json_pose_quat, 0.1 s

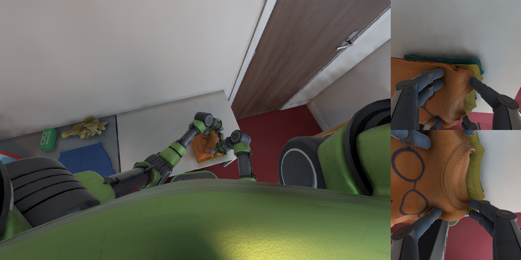R 287 -179 77, 5 1 -100, 14 -99 0, 50, tips 0 -36 146, 12 31 146, -12 31 147. L 409 -158 78, -5 0 -100, 14 -99 0, 47, tips 0 34 145, 12 -31 147, -12 -31 146. Base. Camera 88 -8 990, 36 -4 -93, -12 -99 0
{"right": {"position": [0.287, -0.179, 0.077], "rotation": [0.003, -0.997, -0.071, -0.025], "gripper": 0.050, "thumb": [0.000, -0.036, 0.146], "index": [0.012, 0.031, 0.146], "middle": [-0.012, 0.031, 0.147]}, "left": {"position": [0.409, -0.158, 0.078], "rotation": [0.000, -0.997, -0.069, 0.025], "gripper": 0.047, "thumb": [0.000, 0.034, 0.145], "index": [0.012, -0.031, 0.147], "middle": [-0.012, -0.031, 0.146]}, "base": [0.000, 0.000, 0.000]}

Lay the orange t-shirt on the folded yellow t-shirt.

{"right": {"position": [0.288, -0.184, 0.079], "thumb": [0.000, -0.038, 0.146], "index": [0.012, 0.030, 0.147], "middle": [-0.012, 0.031, 0.146]}, "left": {"position": [0.410, -0.162, 0.080], "gripper": 0.033, "thumb": [0.000, 0.024, 0.143], "index": [0.012, -0.023, 0.146], "middle": [-0.012, -0.023, 0.145]}}
